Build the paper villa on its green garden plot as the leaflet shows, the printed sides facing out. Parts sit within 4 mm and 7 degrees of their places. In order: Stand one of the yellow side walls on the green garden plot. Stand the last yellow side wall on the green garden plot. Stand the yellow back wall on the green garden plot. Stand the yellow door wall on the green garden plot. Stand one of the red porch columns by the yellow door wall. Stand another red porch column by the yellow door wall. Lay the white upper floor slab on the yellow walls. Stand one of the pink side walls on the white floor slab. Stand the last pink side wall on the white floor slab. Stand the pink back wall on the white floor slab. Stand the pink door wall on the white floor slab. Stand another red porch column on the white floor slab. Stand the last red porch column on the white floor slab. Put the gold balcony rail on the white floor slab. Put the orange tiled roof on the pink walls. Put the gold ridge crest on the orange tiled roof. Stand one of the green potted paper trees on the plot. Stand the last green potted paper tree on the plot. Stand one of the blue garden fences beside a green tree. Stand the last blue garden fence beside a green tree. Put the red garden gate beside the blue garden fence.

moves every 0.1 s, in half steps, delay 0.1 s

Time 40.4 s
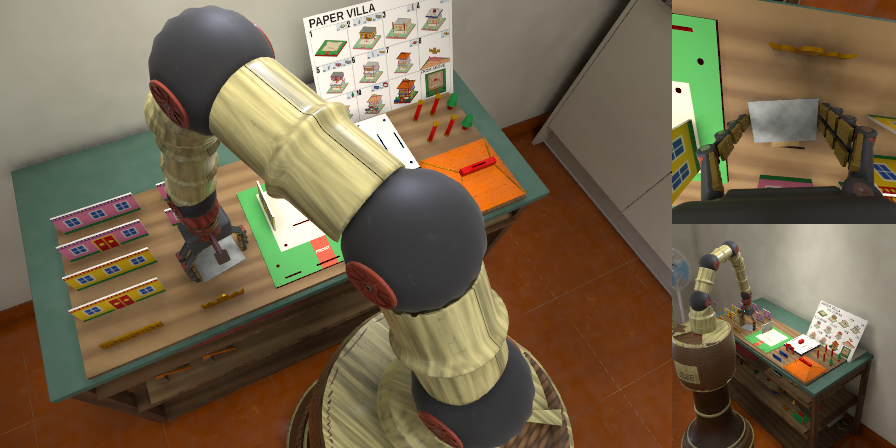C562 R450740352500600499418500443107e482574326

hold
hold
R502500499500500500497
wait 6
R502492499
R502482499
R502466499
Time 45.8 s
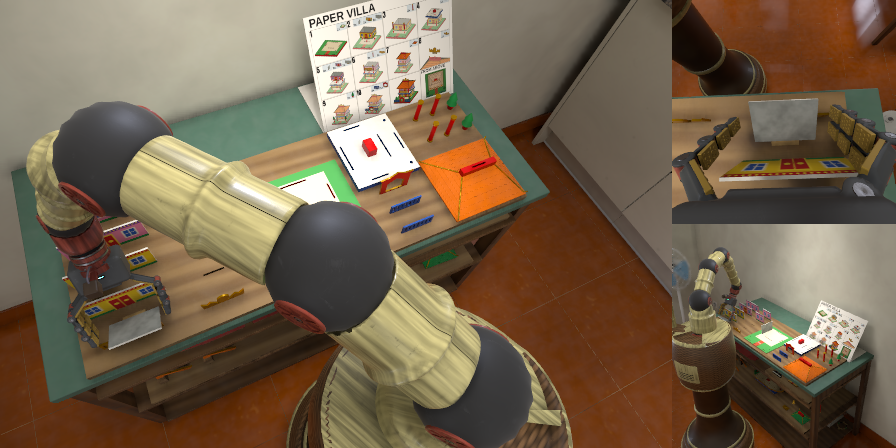C562 R413733311521586454409500458132e458590314

hold
R501488504500500500460
R498478509501500502460
R495464518502502501460
R494456521507504502500
R494456521523510501500
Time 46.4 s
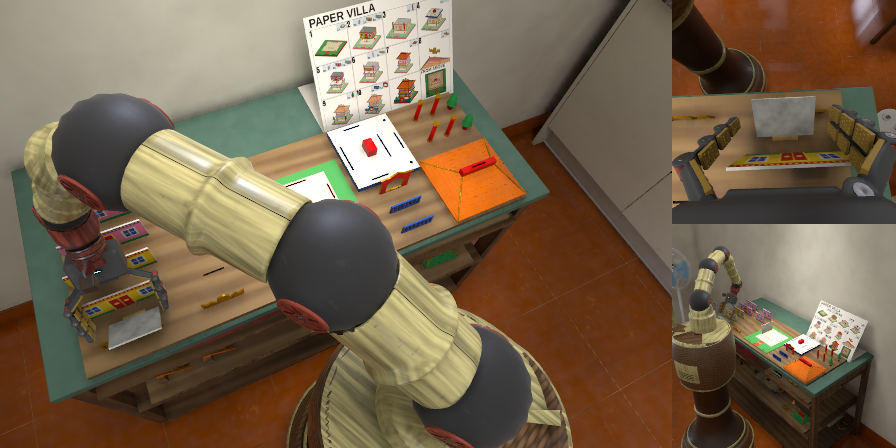C562 R412728313520587455409500459131e459588314

R496462514540518503460
R499468504547526505460
R503474497548532509460
R506480492545536512460
R510484485540538515460
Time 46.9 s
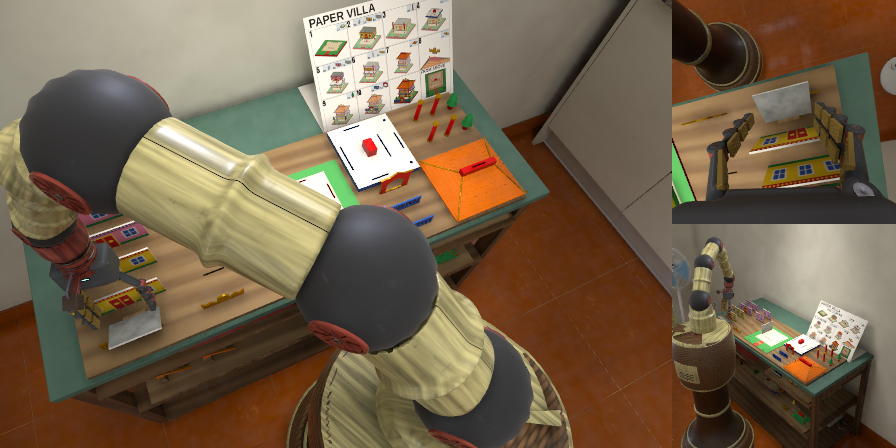C562 R411721316510598484402507480092e465571304

R511488480529540521460
R510492476519542528460
R512496476512544532460
R511498474506544536466
R513498473503544537500
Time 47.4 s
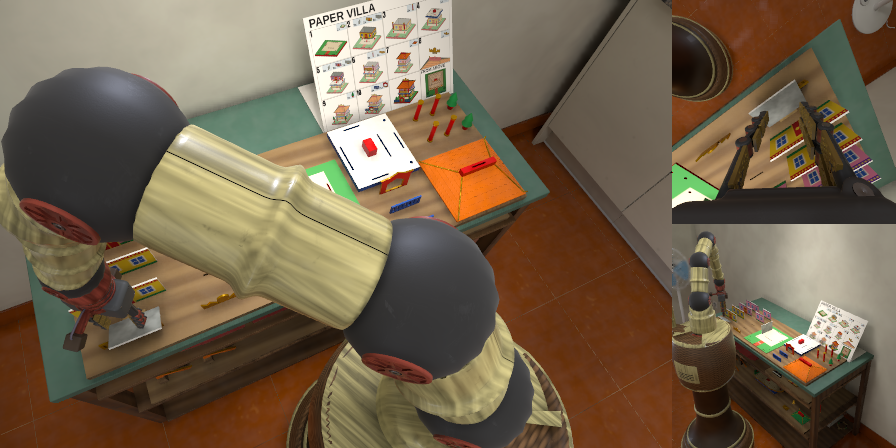C562 R413719311487599504402487517046e472560293

R514498475498544536500
R512498476494542537500
R510498476492542538500
R510498472493542540500
R513498473498544536500
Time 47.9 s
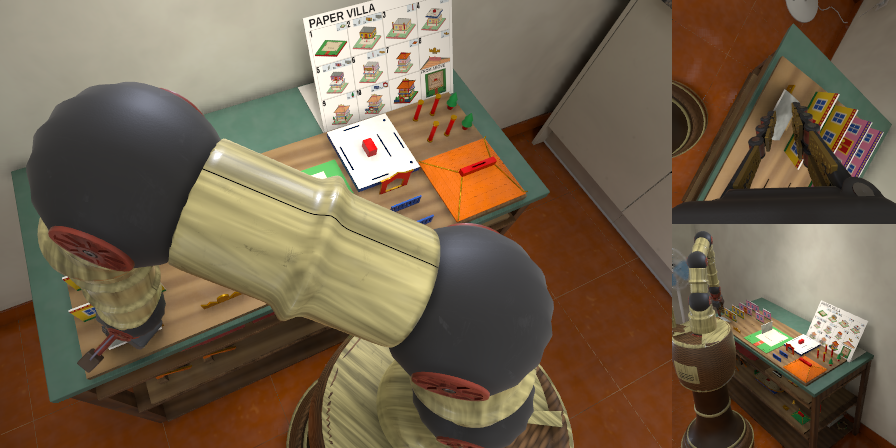C562 R415720304459591512424459551026e478558288

R513498473507546529500
R512498476515548523500
R514500477523548516500
R516502477531548512500
R516504477536542508500
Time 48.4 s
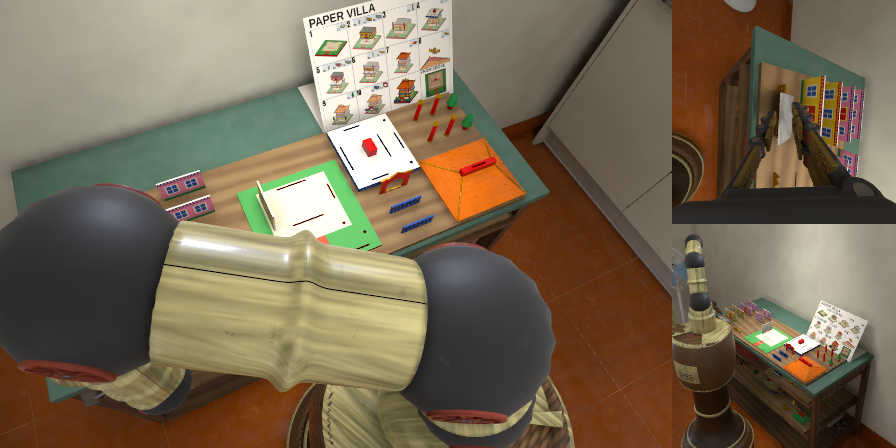C562 R418720298451577540460439569026e474563273

R516510477543536506500
R513520488547528503500
R506530498545520497500
R500528508530512495500
R499520511
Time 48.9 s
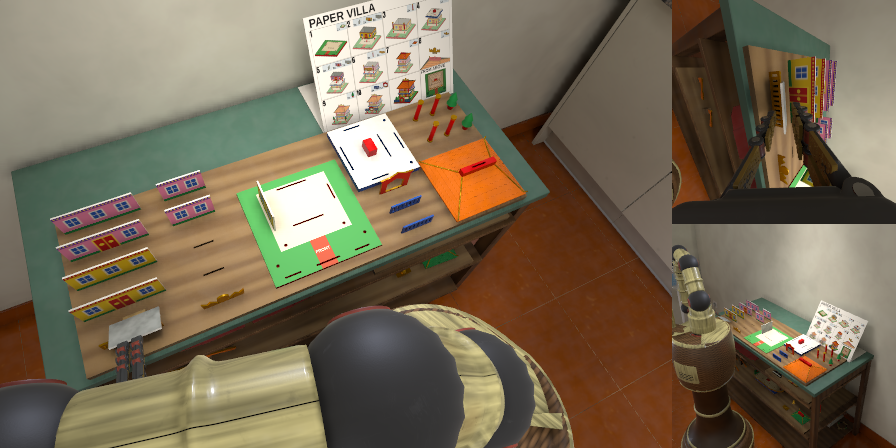C562 R420725296463555575478416550026e461580249

R500508508
Re477510494
Re479506492
hold
hold
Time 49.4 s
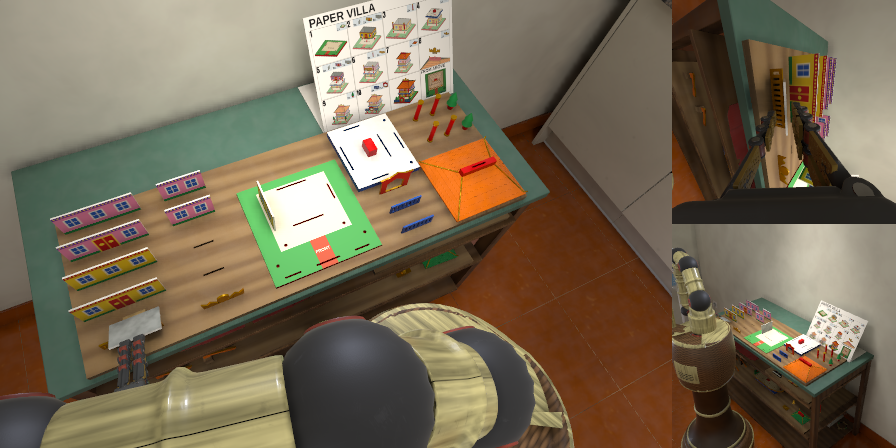C562 R420727297464553577478415548026e457586247

R501496502500500500500
R502496501
hold
R501496502
R500496506
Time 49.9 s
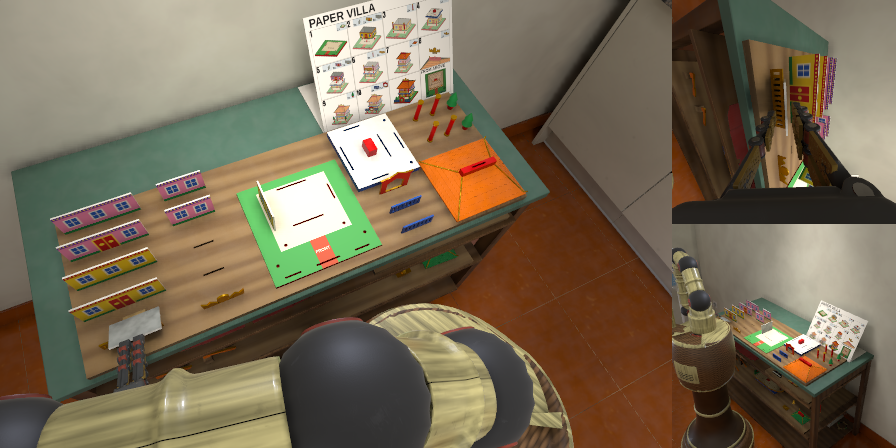C562 R420727297465553577478415548026e457586247

R497500511
R495504518
R494508523502500499500
R495510524
R494510523
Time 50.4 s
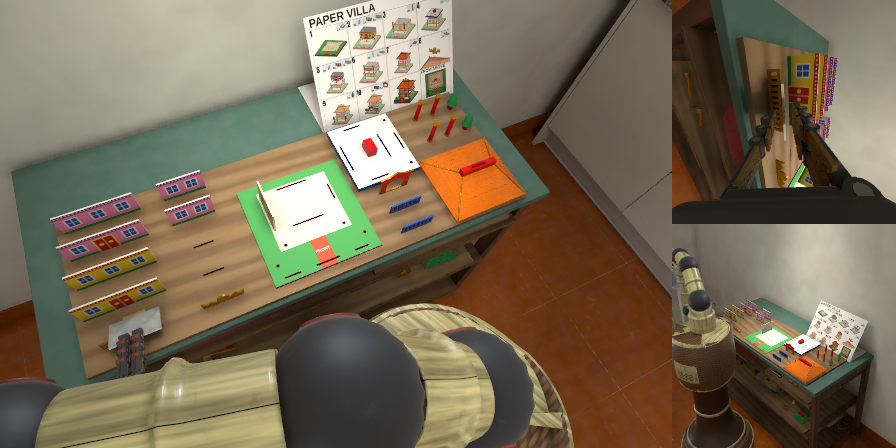C562 R418729301465553577477415548026e456587250

R494510523
R495508518
R498506513
R500500506
hold
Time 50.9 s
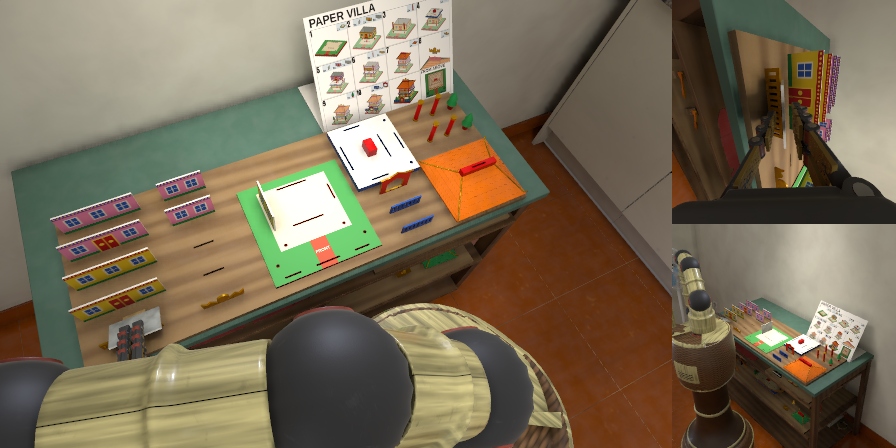C562 R416731305465553577477415548026e454590254

R502496501
hold
hold
R502496499501500502474
hold
hold
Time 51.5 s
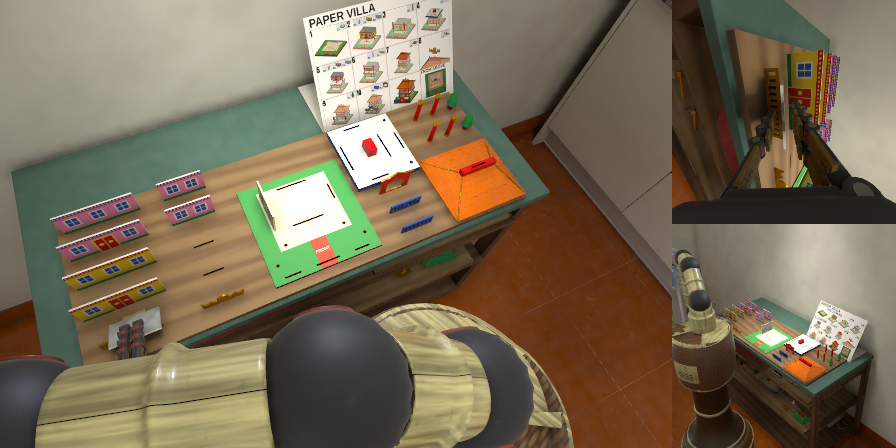C562 R416731305465552577478415547026e454591254

hold
hold
hold
hold
hold
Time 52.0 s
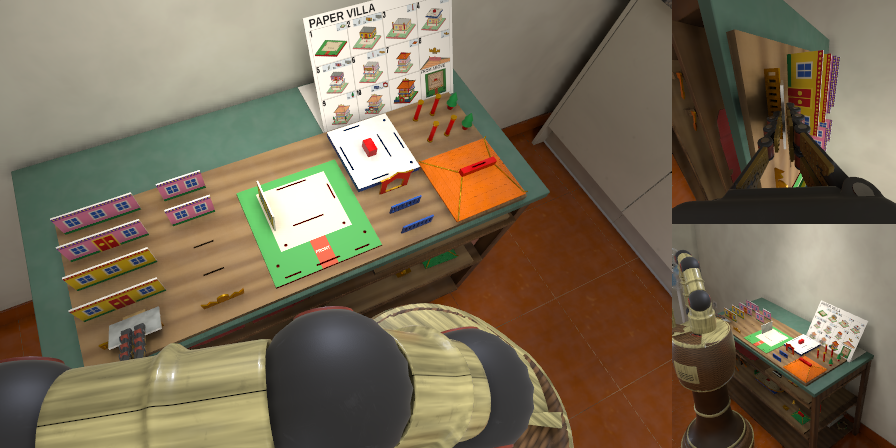C562 R416731305464552578478415547004e454591254

hold
hold
hold
hold
R502486501
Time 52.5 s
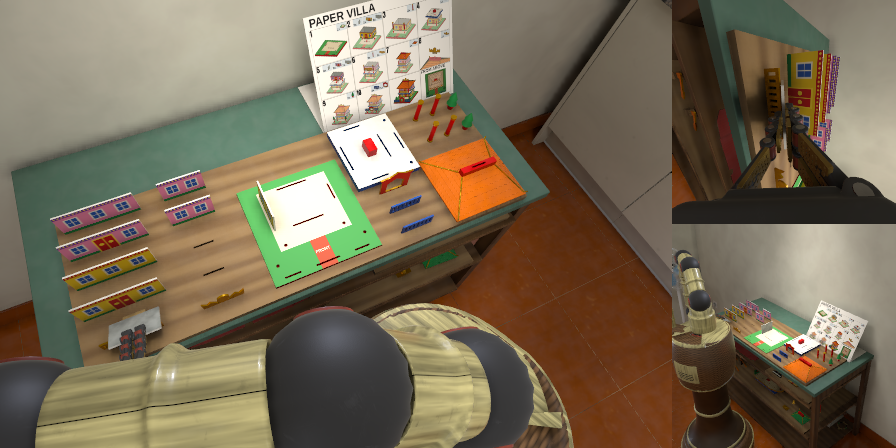C562 R416731305464552578478415547003e454591254

R501474504499500498500
R500458506494498500500
R498450509484494501500
R497446509466488506500
R497448509450482508500
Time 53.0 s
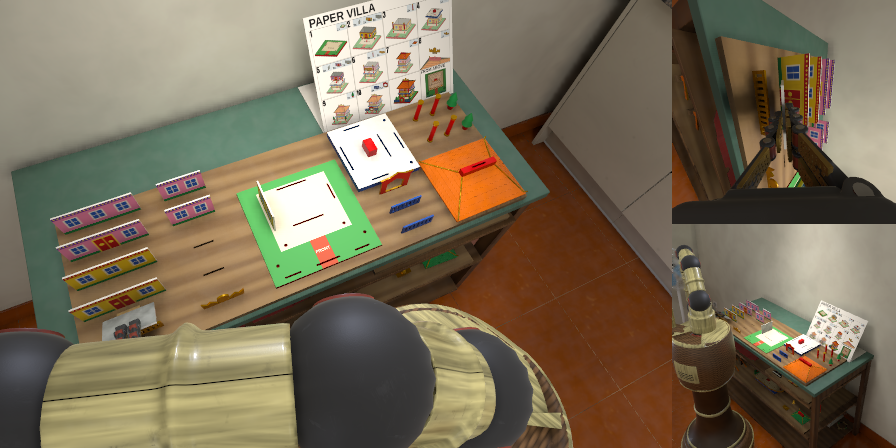C562 R415724306462558572477418553003e457582257

R500450506445478510500
R501452504445476510500e578414596
R501458502452476508500
R499462502458478506500
R501462502465480502500
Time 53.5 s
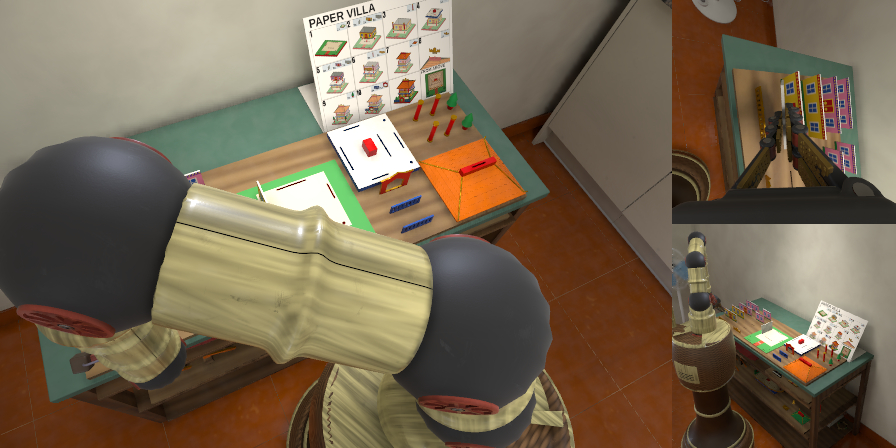C562 R414713308447577534470445578003e475558278

R502450508472482483500
R506440513482482466500
R507448517489486464500
R513470517495490470500
R513486517499494475500
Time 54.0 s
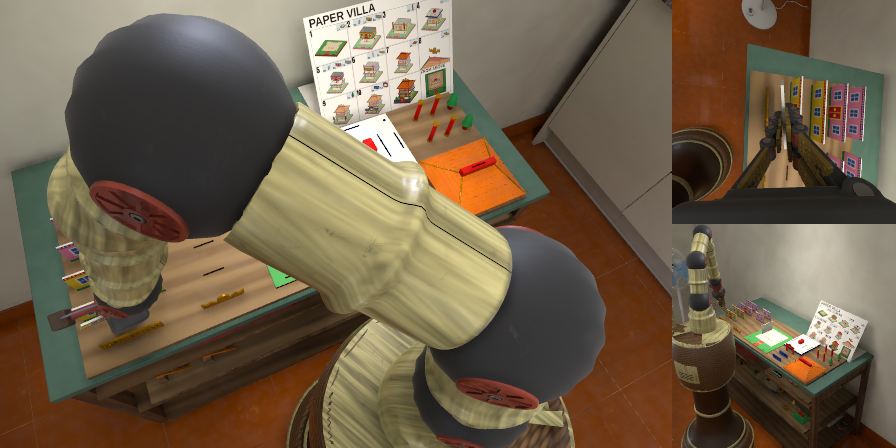C562 R415702310459590512451467581003e489546287

R512488513498494478500
R514486513496494478500
R524486518493490471500
R536484531489486457500
R551484545489480457500
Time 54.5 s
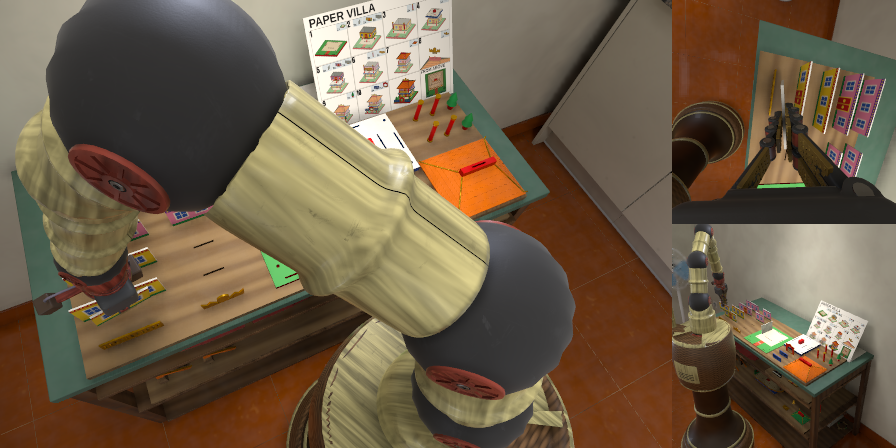C562 R419699314480598507440482578003e488543290

R563486559490474467500
R579492569494468481500
R588492578500464492500
R593494583501460498500
R594494585502460499500
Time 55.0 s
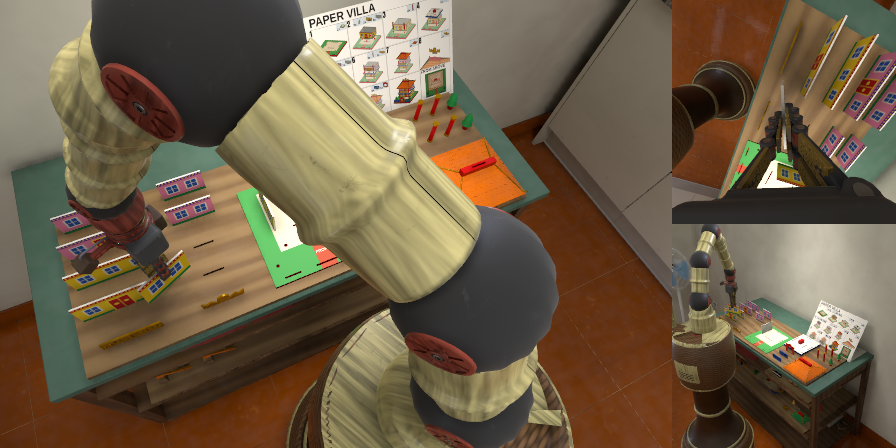C562 R436697330499600499420500560003e490543299

R594496585502460499500
R592498586504460499500
R594498585504460499500
R592496586504460499500
R594496587502460499500
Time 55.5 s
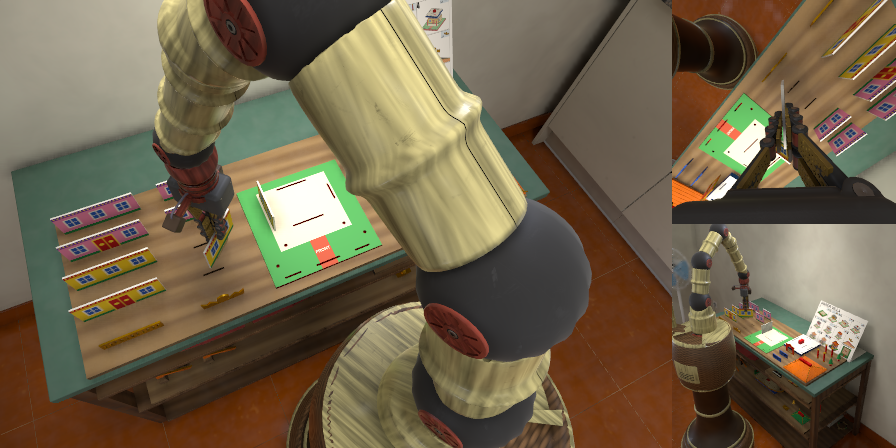C562 R457697349499600499405499532003e502540310

R594496587501460498500
R594496587501460498500
R592496586504460499500
R592496586504460499500
R594496585504460499500
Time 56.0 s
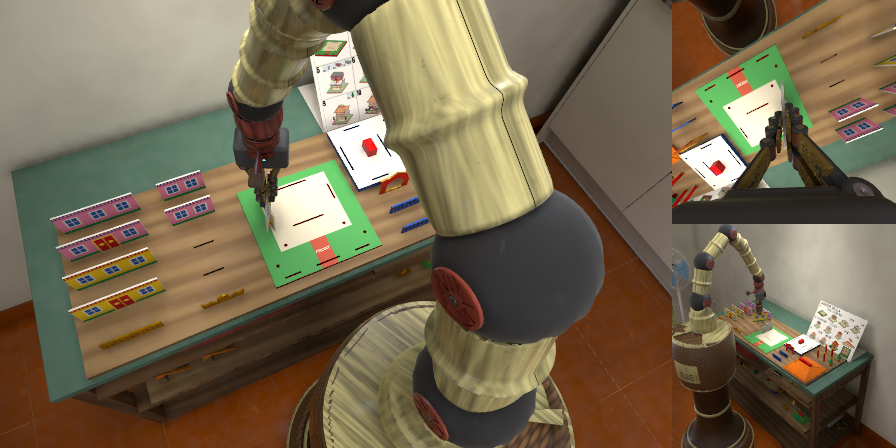C562 R481696372498600499400498495003e514541321

R594498585503460497500
R591500584503462497500
R588512580501466498500
R586528579502472499500
R574554566502482499500
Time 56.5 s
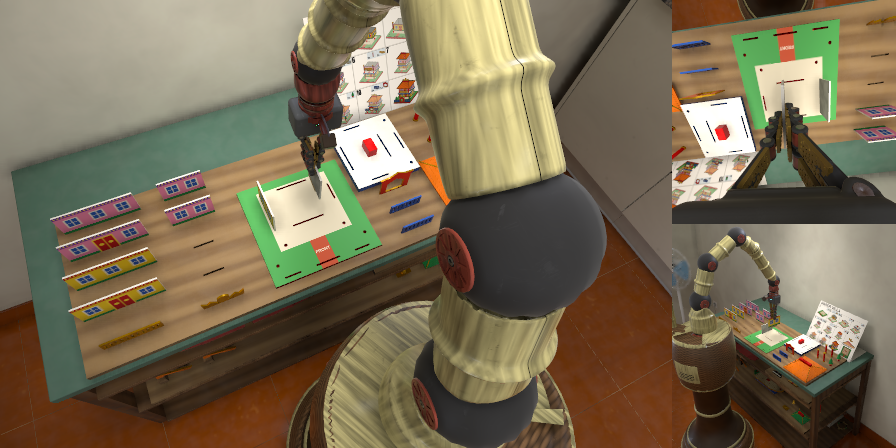C562 R504698393499600498407498464003e525544332

R554574549504490499500
R531580526
R514572511
R502554501
R499538498
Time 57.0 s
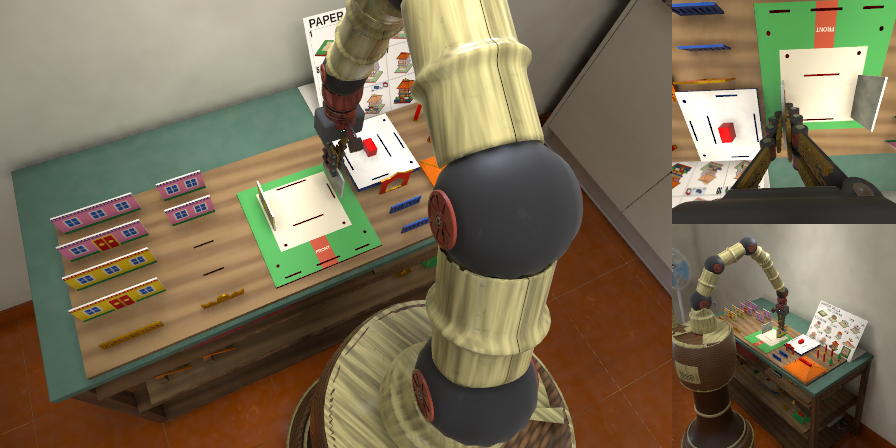C562 R514715402499600499409499458003e529557346

R499520498
hold
hold
hold
hold
hold
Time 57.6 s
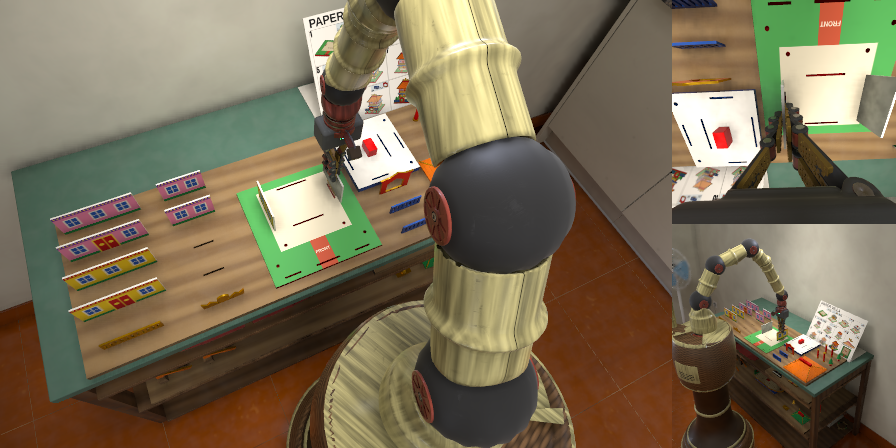C562 R514719402499600500409499458003e528560349

hold
R499496496
R498496494
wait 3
R501500498
R501504496
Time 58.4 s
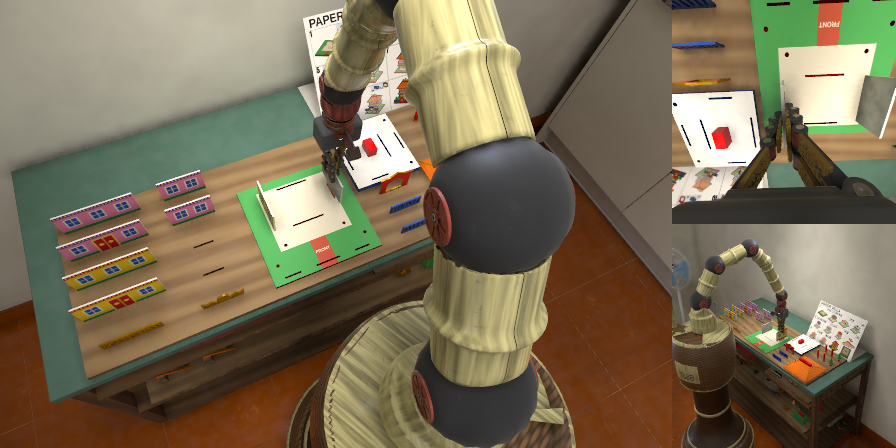C562 R513719402499600500409499458003e528560348

R501506496
R499504496
R499504498
R499506498
R501506498
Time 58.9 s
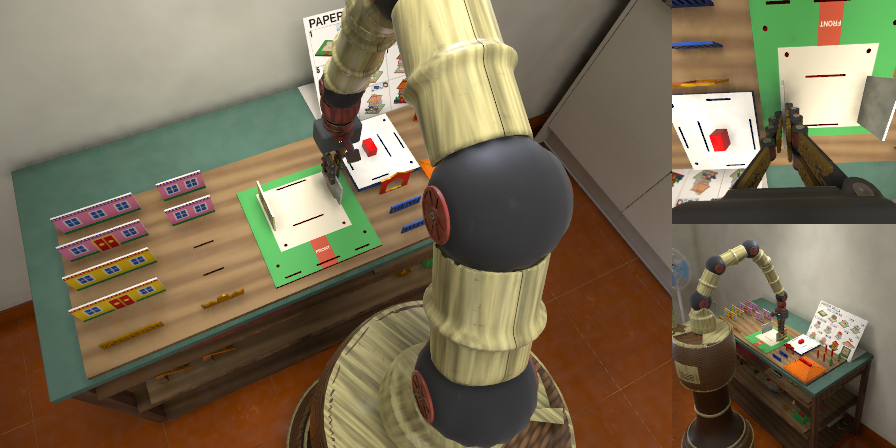C562 R513721402499600500409499458003e528562349

R501508498
R499506498
R499506498
R499502498
hold
